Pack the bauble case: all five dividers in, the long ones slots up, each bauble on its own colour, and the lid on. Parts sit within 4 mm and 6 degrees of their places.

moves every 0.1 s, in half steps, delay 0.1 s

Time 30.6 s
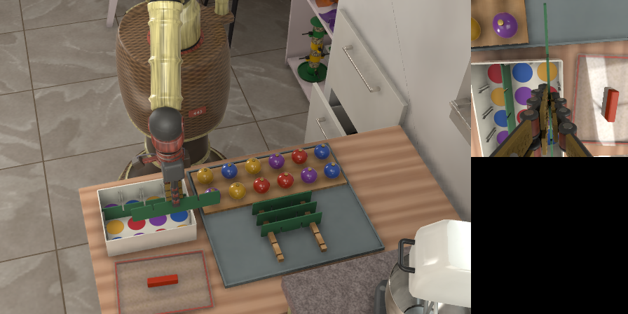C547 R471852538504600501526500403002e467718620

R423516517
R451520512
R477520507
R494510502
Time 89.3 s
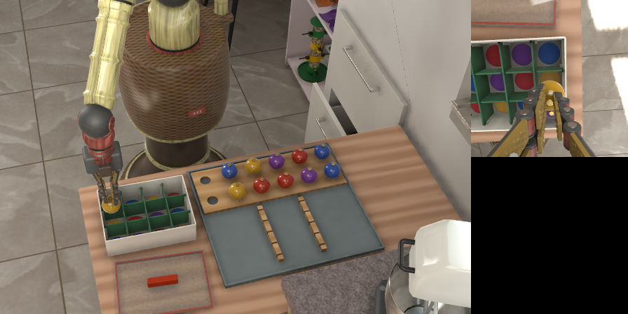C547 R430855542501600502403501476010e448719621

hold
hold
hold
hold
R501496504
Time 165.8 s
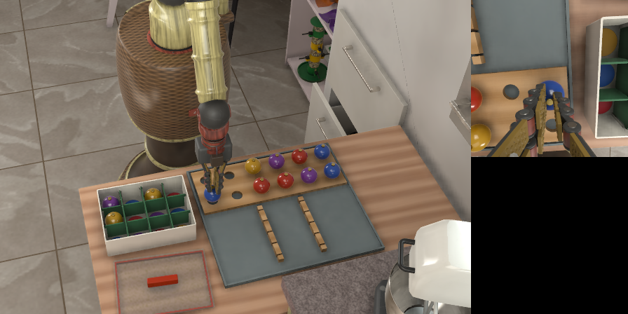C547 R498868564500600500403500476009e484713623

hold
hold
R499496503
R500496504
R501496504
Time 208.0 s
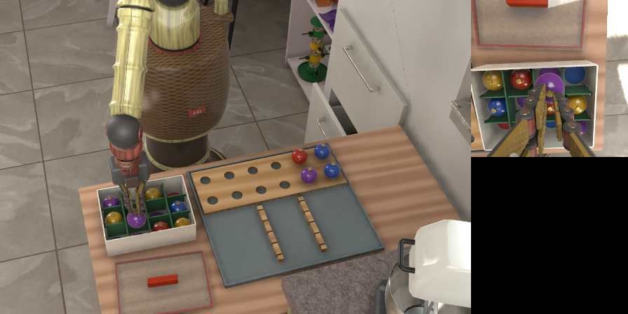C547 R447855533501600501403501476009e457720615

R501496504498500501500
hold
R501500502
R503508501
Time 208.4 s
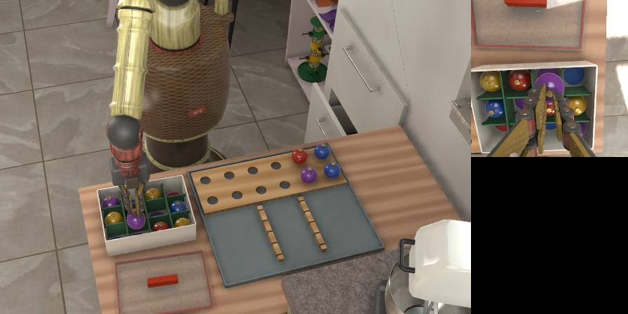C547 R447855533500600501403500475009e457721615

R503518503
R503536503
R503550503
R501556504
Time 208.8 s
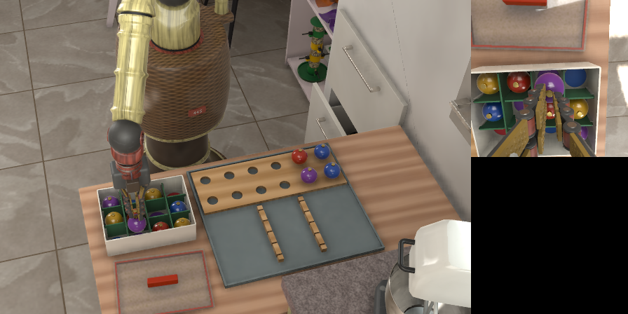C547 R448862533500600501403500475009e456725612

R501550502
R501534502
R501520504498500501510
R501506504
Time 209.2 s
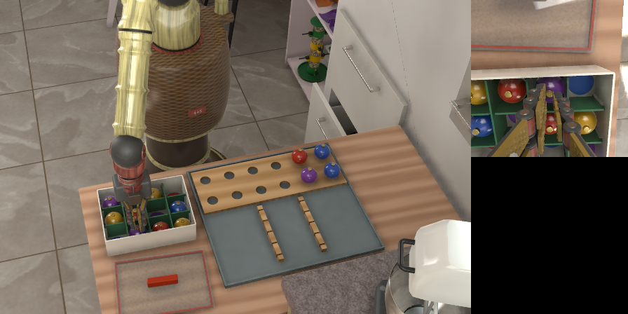C547 R448871533500600501403500475009e456729609

hold
hold
hold
hold
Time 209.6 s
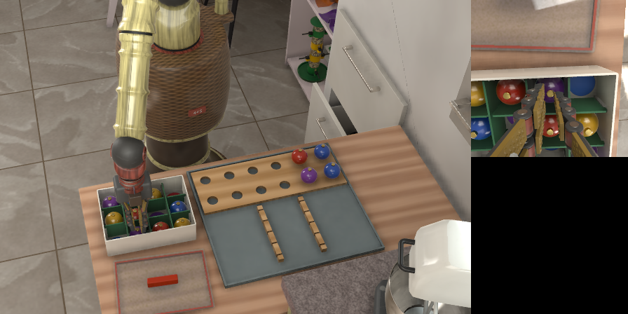C547 R448872533500600500403500475019e456730608

hold
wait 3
R502496506
hold
hold
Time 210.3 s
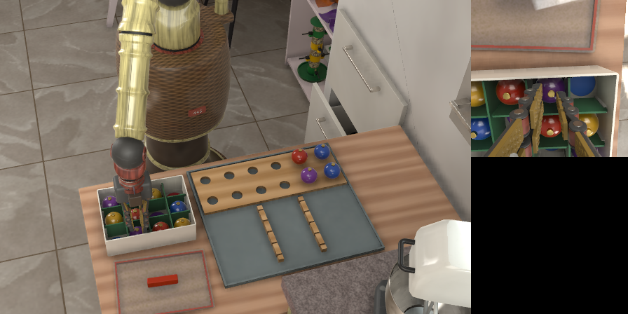C547 R448872533500600500403500475019e456730609

hold
R500498500
R498500501500500500489
R498500501
hold
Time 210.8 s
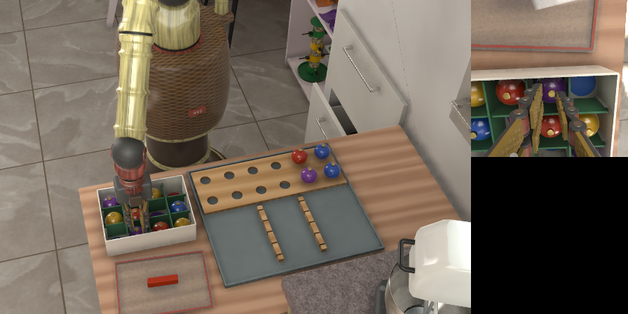C547 R448873533500600500403500475019e456730608

hold
hold
hold
hold
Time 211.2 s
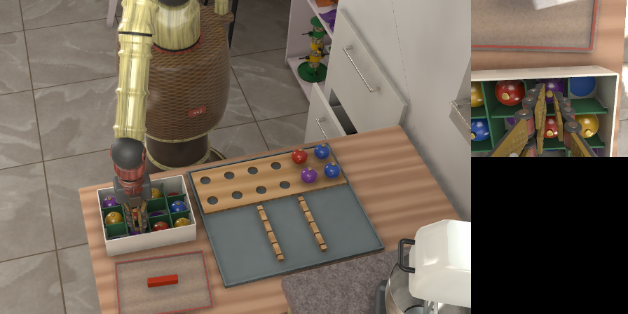C547 R448873533500600500403500475010e456730608

hold
R501496502500500500497
hold
hold
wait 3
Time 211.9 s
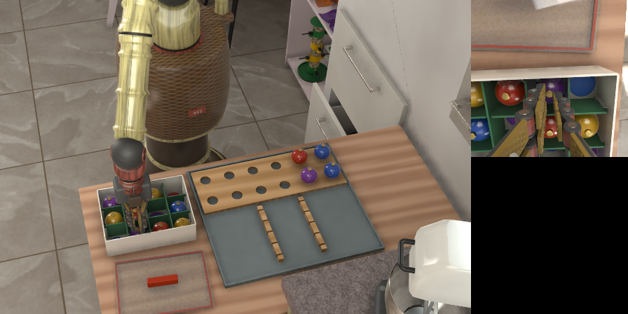C547 R448873533500600500403500475010e456730608

R502494506
R505492507500500500509
hold
hold
hold
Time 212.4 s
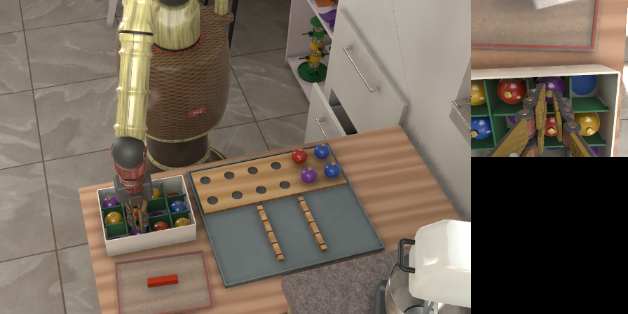C547 R448872534500600501403500475010e456730609

hold
R501496504
hold
hold
hold
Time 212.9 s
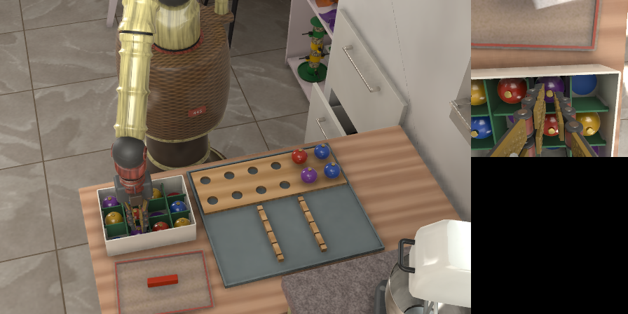C547 R448872534500600501403500475019e456730609

hold
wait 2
R499484503
R503470503
R516448509
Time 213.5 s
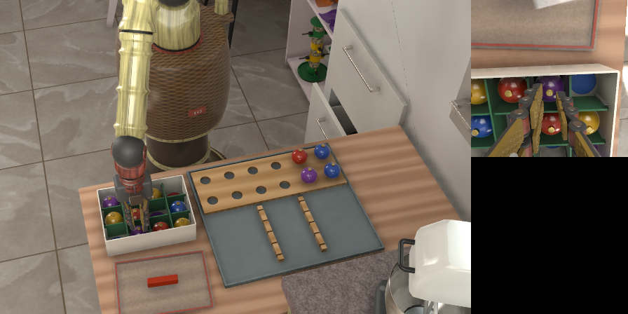C547 R448870534500600500403500475019e457728610

R538438520
R567446530
R590468540500500500500
R600488543
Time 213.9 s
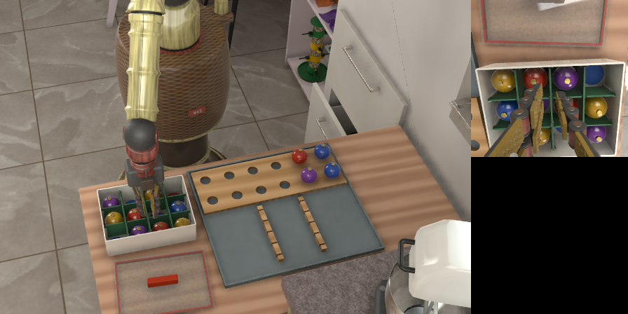C547 R461860539500600500403500476019e464719617

R601496545
R601498545
R601496545
R601496545
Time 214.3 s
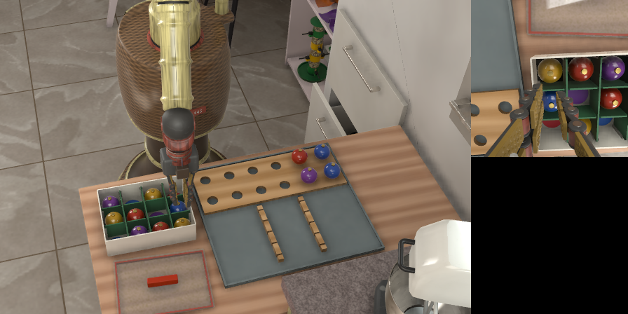C547 R482860548499600500403499476019e474715622

R603496544
R603496544
R601496545
R601498545
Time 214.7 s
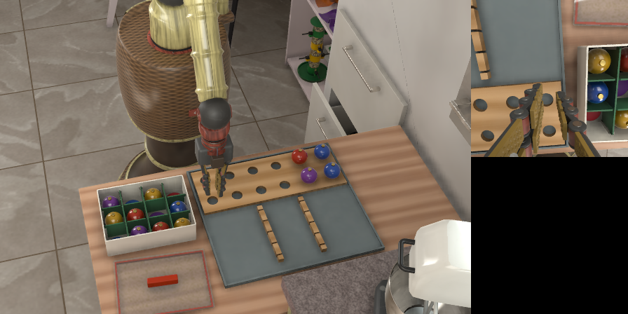C547 R501860556499600500403499476019e483714625

R600498543
R600498543
R600496543
R600496543
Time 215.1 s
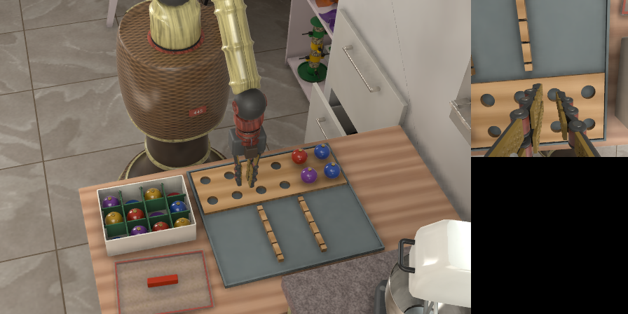C547 R525860566499600500403499476019e496713631

R598496544
R598498544
R600496543
R599496541
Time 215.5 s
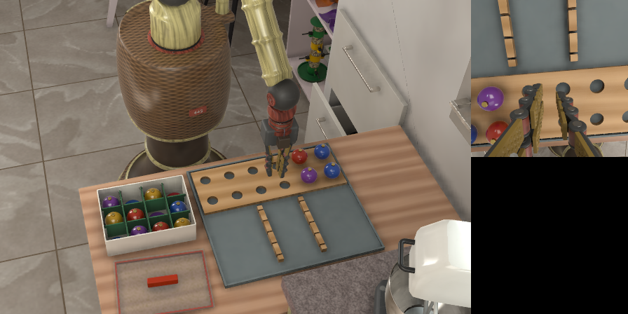C547 R547860575499600500403499476019e507714636

R596498543
R586508540
R575514534
R549520522
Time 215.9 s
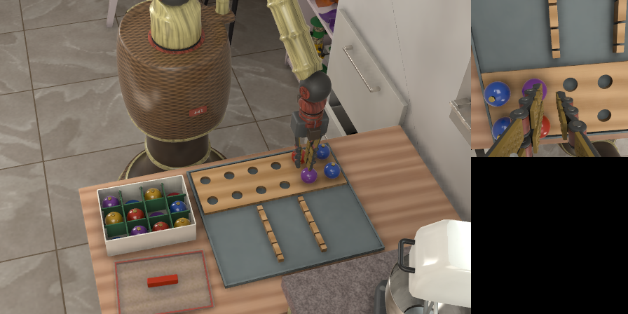C547 R564861583499600500403499476019e515716639

R523518510
R503510503
hold
R498496501
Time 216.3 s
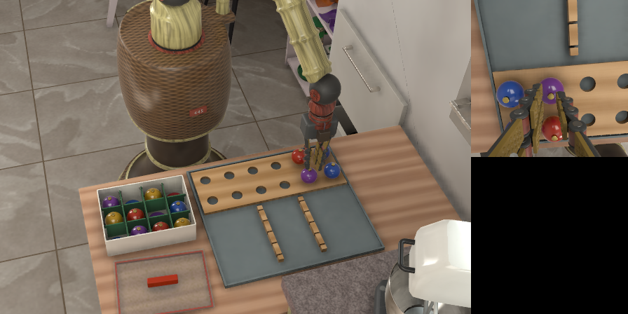C547 R569865585499600500403499476019e520720639

hold
hold
hold
R496496500
R494496500
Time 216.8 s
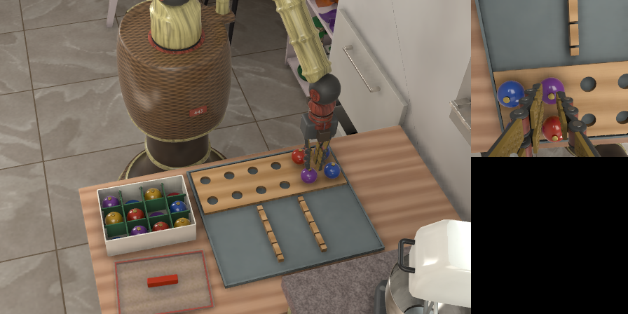C547 R569865585500600500403500476019e520720639

hold
hold
hold
R498504501
R496512501
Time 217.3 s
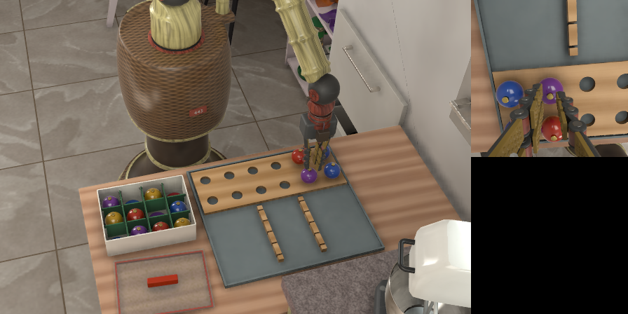C547 R569865585500600500403500476019e520720638

R496518501
R496520500
R498516501
R498512501
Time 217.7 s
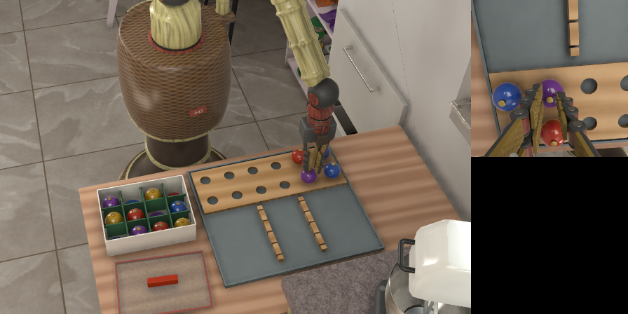C547 R568870585499600500403499476019e521723637

R498504501
hold
R496498501500500500490
hold
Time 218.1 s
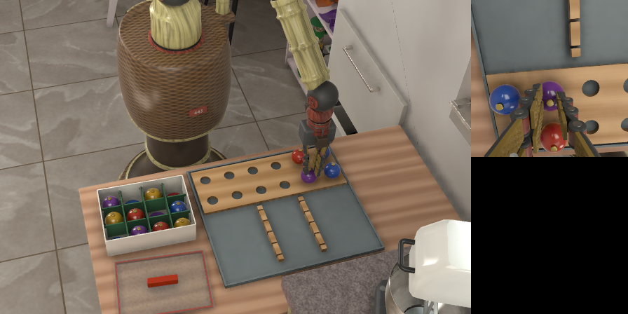C547 R568871584500600500403500476019e521723637

hold
hold
hold
hold
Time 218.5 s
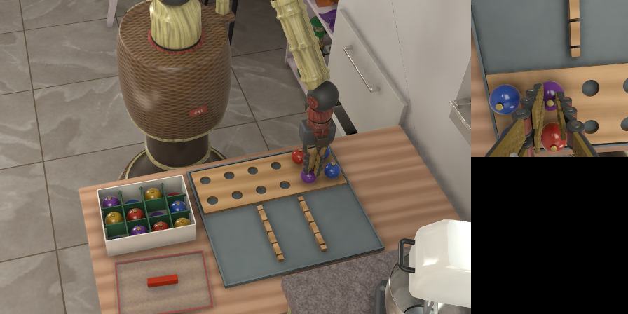C547 R568871584499600500403499476010e521723637

hold
hold
R496486501500500500497
R496470501
R496440500499500498500
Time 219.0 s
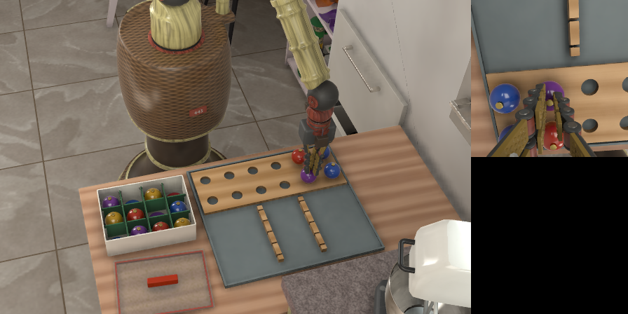C547 R568870585499600500403499476010e521723637

R487418499
R462412489
R433424481
R412452471
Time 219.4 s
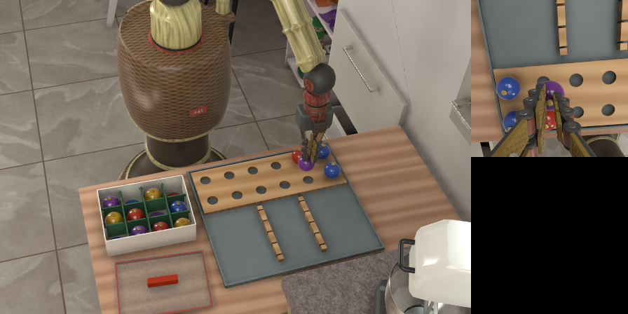C547 R561853582500600500403500476009e511711642

R399478466
R392494464
R390498465
R391498467
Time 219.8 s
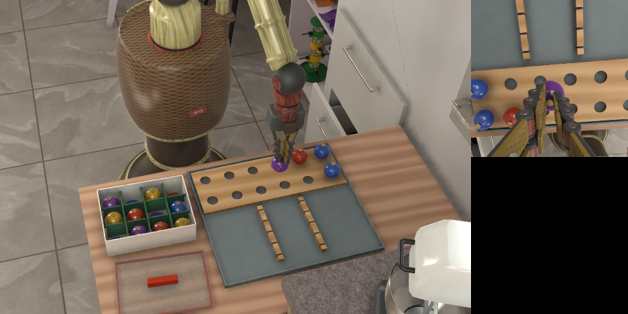C547 R542850576501600500403501476009e503708641

R391498467
R391496467
R391496467
R391496467
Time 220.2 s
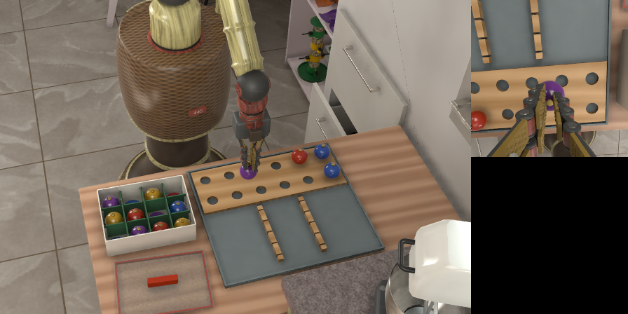C547 R517850568501600500403501476009e489706637

R390498465
R390498465
R393498466
R393498466
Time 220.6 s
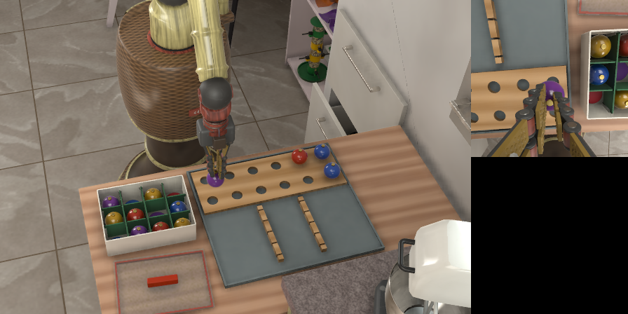C547 R497850561501600501403501476009e481707634

R393498466
R393498466
R395498465
R403506471
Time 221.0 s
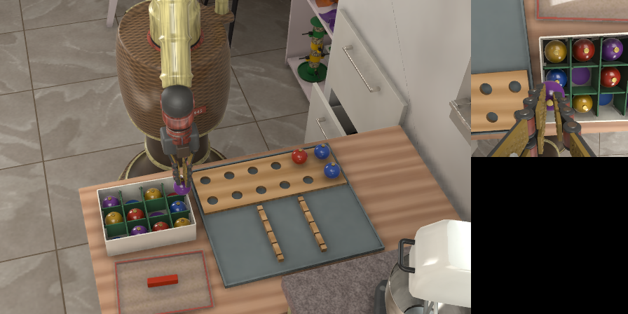C547 R475850554501600501403501476009e471708630

R417516474
R447522484
R474522493
R494512502
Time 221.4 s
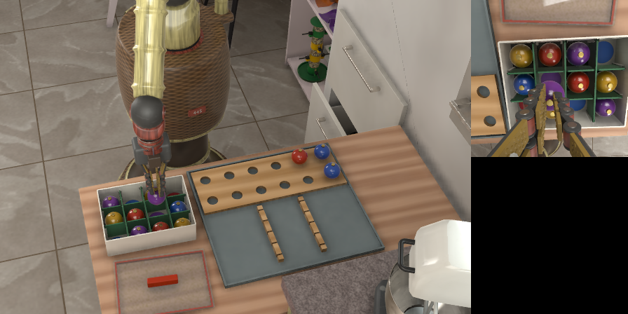C547 R459855549501600501403501476009e463713625

R501502504499500503500
hold
R501496502
hold
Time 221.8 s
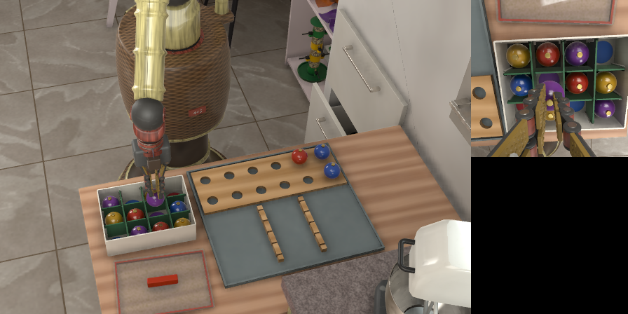C547 R459856549500600500403500476009e463713624

hold
hold
R503496503
hold
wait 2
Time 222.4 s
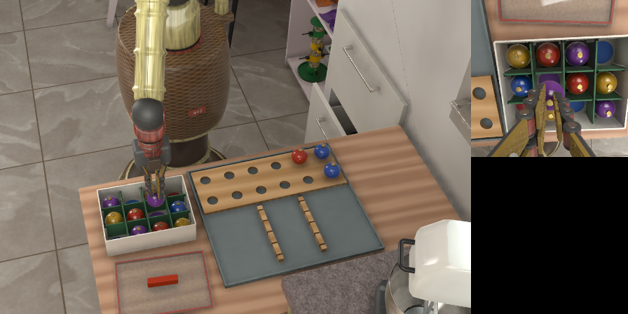C547 R459856549500600500403500476009e463713624

R501506504
R501520504
R501538504
R501550504
R501556504
